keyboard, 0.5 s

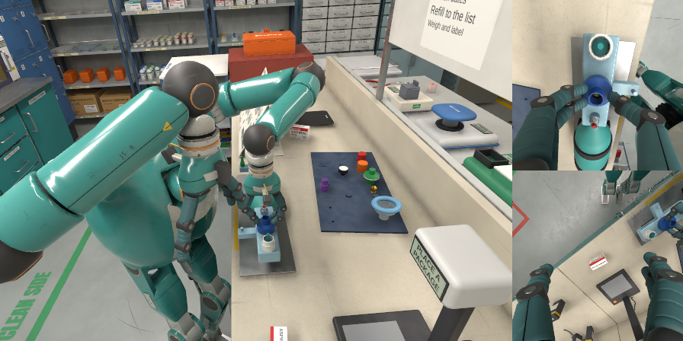R -91 368 408, 0 100 0, 51 0 86, 126, tips 0 -75 146, 12 74 147, -12 74 147. L -2 568 646, 3 100 1, -100 3 -9, 28, tips 0 23 146, 12 -22 147, -12 -22 147. Base. Camera 694, -2 54 84, 100 5 0

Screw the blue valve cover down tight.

L> d1 s2 q55
